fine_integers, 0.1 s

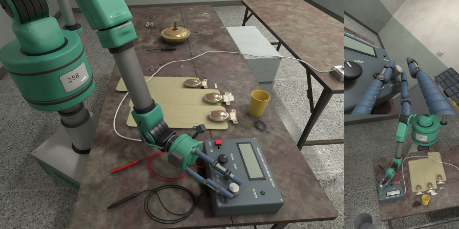R 961 -187 120, 98 -20 -5, 4 -3 100, 43. Camera 963 -513 663, -36 63 -69, 88 48 -3
96059,-18737,11957,13518,10817,10586,4293

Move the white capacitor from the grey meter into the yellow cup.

96149,-18799,13317,14997,12026,9707,4293
